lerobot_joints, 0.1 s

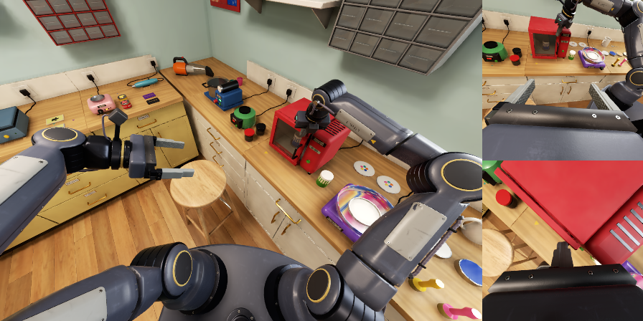R joints 25 47 68 77 109 -81 37, 598 -172 1095, 34 2 -94, 6 -100 0, 0. L joints 12 -26 -10 120 39 74 92, 306 206 1212, 45 -75 -49, -83 -56 9, 110. Torso joints 534. Camera 48 11 1543, 63 9 -77, 14 -99 0
{"right_j1.pos": 24.7, "right_j2.pos": 47.1, "right_j3.pos": 68.4, "right_j4.pos": 76.6, "right_j5.pos": 109.3, "right_j6.pos": -81.0, "right_j7.pos": 37.5, "right_grip.pos": 0, "left_j1.pos": 12.1, "left_j2.pos": -26.4, "left_j3.pos": -10.2, "left_j4.pos": 120.2, "left_j5.pos": 39.1, "left_j6.pos": 73.8, "left_j7.pos": 92.3, "left_grip.pos": 100, "t1.pos": 534.0}

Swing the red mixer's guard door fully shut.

{"right_j1.pos": 24.7, "right_j2.pos": 47.1, "right_j3.pos": 68.3, "right_j4.pos": 76.4, "right_j5.pos": 109.1, "right_j6.pos": -80.9, "right_j7.pos": 37.4, "right_grip.pos": 0, "left_j1.pos": 12.1, "left_j2.pos": -26.3, "left_j3.pos": -10.2, "left_j4.pos": 120.1, "left_j5.pos": 39.1, "left_j6.pos": 73.7, "left_j7.pos": 92.3, "left_grip.pos": 100, "t1.pos": 534.1}
